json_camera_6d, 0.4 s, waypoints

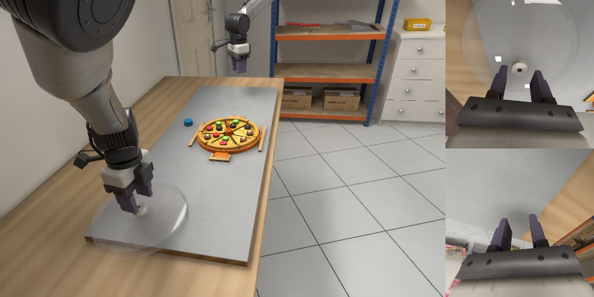R 68 -333 1183, 7 84 54, -41 -47 78, 35. L -188 109 622, 6 84 54, 36 -53 77, 44. Base. Camera 495, -6 -84 -54
{"right": {"position": [0.068, -0.333, 1.183], "rotation": [-0.910, 0.273, -0.311, -0.409, -0.471, 0.782], "gripper": 0.035}, "left": {"position": [-0.188, 0.109, 0.622], "rotation": [-0.930, -0.150, 0.335, 0.362, -0.526, 0.770], "gripper": 0.044}, "base": [0.000, 0.000, 0.000]}

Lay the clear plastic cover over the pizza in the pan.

{"right": {"position": [0.068, -0.332, 1.184], "rotation": [-0.910, 0.273, -0.311, -0.409, -0.471, 0.782], "gripper": 0.035}, "left": {"position": [-0.185, 0.128, 0.635], "rotation": [-0.930, -0.150, 0.335, 0.362, -0.526, 0.770], "gripper": 0.044}, "base": [0.000, 0.000, 0.000]}
